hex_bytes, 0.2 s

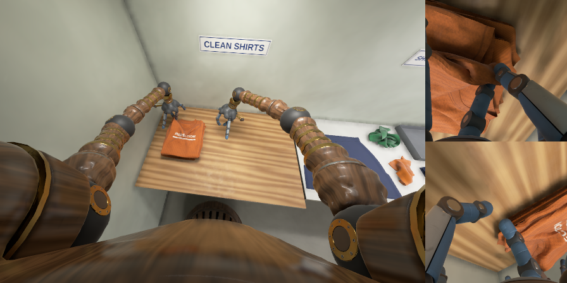R 75 887 663, -32 94 -11, -94 -33 -11, 20, tips 0 -20 179, 146 0 157, 0 20 179, -146 0 158. L -305 896 735, 0 100 0, -80 1 60, 0, tips 0 9 183, 124 0 174, 0 -10 184, -115 0 177. Base. Head 5 60. Camera 1820, 0 87 49, 100 0 0

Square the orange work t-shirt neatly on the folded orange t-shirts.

800800800800800800E588008008008008008008008008008008008007F3823800800800800FFF800800800800800800800800800800800800800800800800800
